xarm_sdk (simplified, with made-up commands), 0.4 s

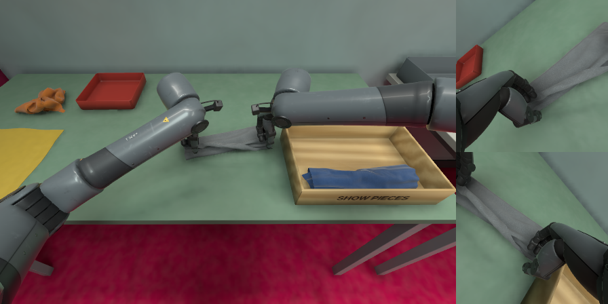R 603 -121 51, -27 -6 -96, 94 20 -28, 30, tips 16 24 124, 26 70 125, 6 70 124, -15 70 121. L 582 106 54, -27 -7 -96, -93 -23 28, 29, tips 17 -24 124, 26 -69 125, 6 -69 124, -15 -69 121. Base. Head 0 49. Camera 129 0 536, 66 0 -75, 0 -100 0
right.set_servo_cartesian([603.1, -121.1, 51.2, -164.0, 0.0, 102.1])
right.set_gripper_position(263)
right.move_thumb(16.4, 23.8, 123.5)
right.move_index(25.6, 69.7, 124.6)
right.move_middle(5.6, 70.2, 124.4)
right.move_ring(-14.7, 70.2, 120.9)
left.set_servo_cartesian([581.5, 106.1, 54.2, 163.7, -0.2, -76.4])
left.set_gripper_position(252)
left.move_thumb(16.9, -24.1, 123.7)
left.move_index(25.5, -69.1, 125.0)
left.move_middle(5.6, -69.2, 124.3)
left.move_ring(-14.6, -69.0, 120.5)
base.move(0.0, 0.0, 0.0)
head.move(0.1, 48.7)

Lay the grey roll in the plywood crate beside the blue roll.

right.set_servo_cartesian([601.7, -120.8, 51.0, -163.3, -0.2, 102.1])
right.set_gripper_position(262)
right.move_thumb(16.5, 23.6, 123.6)
right.move_index(25.3, 69.8, 124.6)
right.move_middle(5.6, 70.5, 124.6)
right.move_ring(-14.9, 70.2, 120.9)
left.set_servo_cartesian([577.8, 105.1, 53.9, 162.9, 0.0, -76.4])
left.set_gripper_position(256)
left.move_thumb(17.0, -24.1, 123.6)
left.move_index(25.6, -69.7, 124.8)
left.move_middle(5.6, -68.9, 124.2)
left.move_ring(-15.0, -69.1, 120.5)
head.move(0.2, 48.6)
